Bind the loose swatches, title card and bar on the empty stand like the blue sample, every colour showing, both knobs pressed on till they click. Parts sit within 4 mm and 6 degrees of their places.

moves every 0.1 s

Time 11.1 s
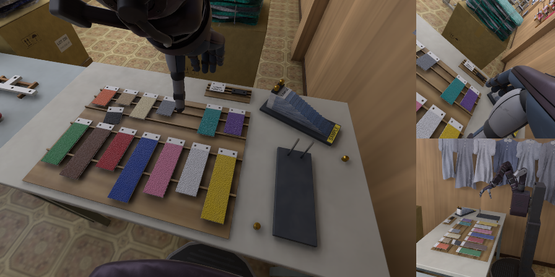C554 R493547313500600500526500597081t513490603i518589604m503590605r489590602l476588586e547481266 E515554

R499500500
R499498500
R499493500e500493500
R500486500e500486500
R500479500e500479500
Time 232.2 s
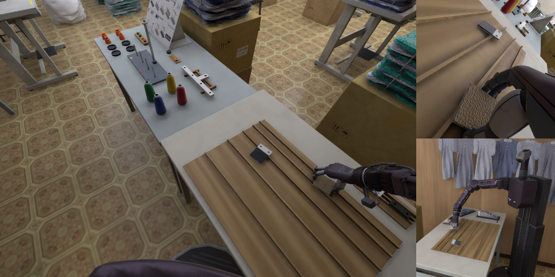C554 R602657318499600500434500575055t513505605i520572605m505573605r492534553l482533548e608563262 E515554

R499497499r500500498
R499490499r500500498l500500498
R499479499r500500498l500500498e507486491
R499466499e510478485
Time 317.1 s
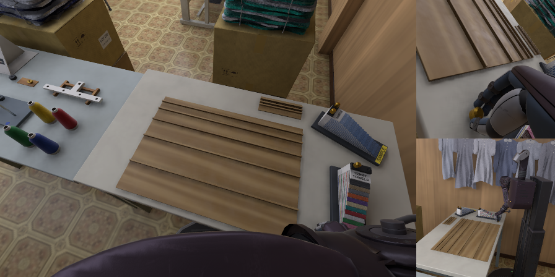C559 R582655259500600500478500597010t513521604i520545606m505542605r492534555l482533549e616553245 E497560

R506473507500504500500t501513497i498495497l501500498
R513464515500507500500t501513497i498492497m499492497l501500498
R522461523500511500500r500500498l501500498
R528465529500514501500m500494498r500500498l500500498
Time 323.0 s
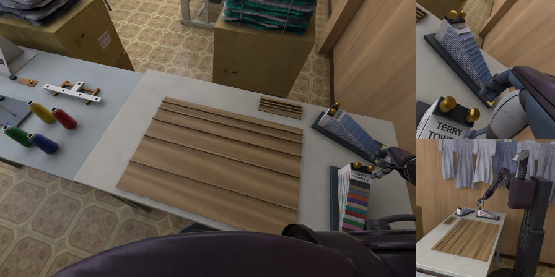C559 R625630305501600502552497585055t512503604i520569605m505571604r492535551l482533546e614530249 E497560

R497449498i500502500e485452498
R493445496e480447496
R489448494r500500501l500500501e477451494
R486463491l500500501
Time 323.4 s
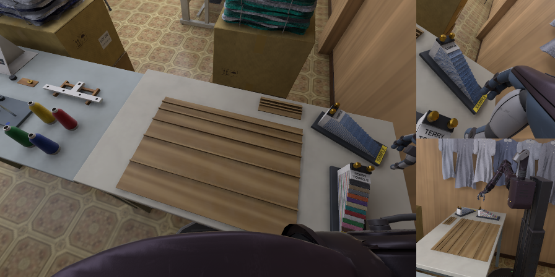C559 R623610303502600503552497585051t513507604i520571605m505571605r492534555l482533549e607510247 E497560

R485478489
R490491493
R495497497
hold
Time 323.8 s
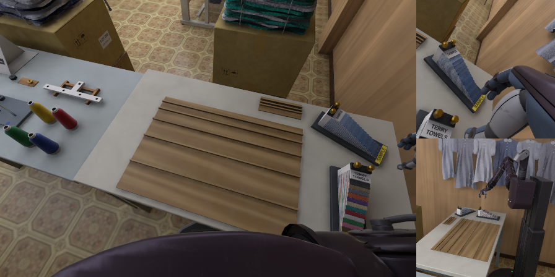C559 R619604301501600503552497585051t513507604i520571605m505571605r492534555l482533550e603504244 E497560

hold
hold
hold
hold
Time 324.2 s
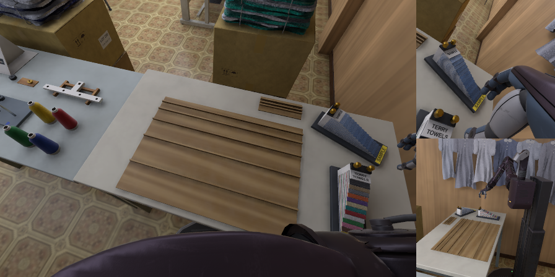C559 R619604300501600502552497585051t513507604i520571605m505571605r492534555l482533550e603504244 E497560

hold
hold
hold
hold
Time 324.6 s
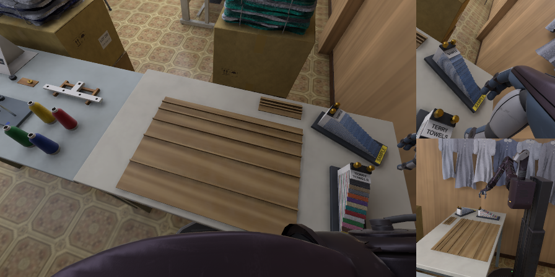C559 R619604300501600502552497585051t513507604i520571605m505571605r492534555l482533550e603504244 E497560

done
